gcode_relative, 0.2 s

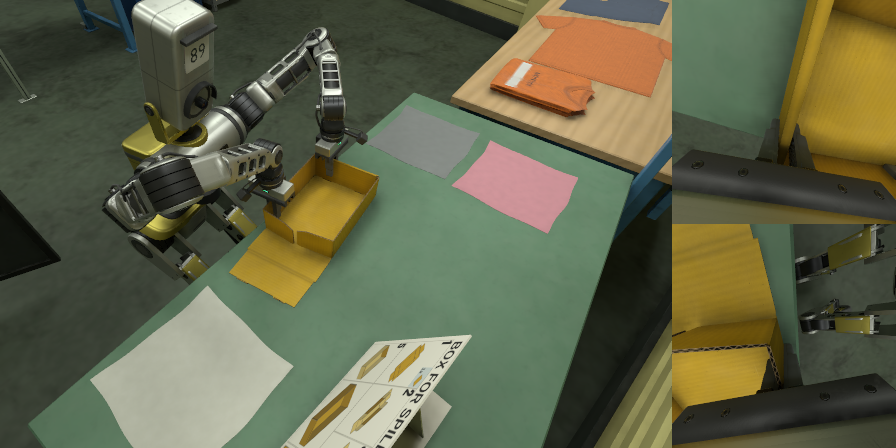R 273 13 839, 0 0 -100, -100 3 0, 2. L 338 224 861, 0 -2 -100, -4 -100 2, 14. Base. Camera 729 -552 1622, -28 59 -76, 89 45 2

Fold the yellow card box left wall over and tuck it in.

T1 G91 G1 X0.0 Y0.0 Z0.0 A0.0 B0.0 C0.0 S2.9
T2 G91 G1 X0.1 Y-0.3 Z-0.3 A-0.1 B0.0 C0.0 S28.7
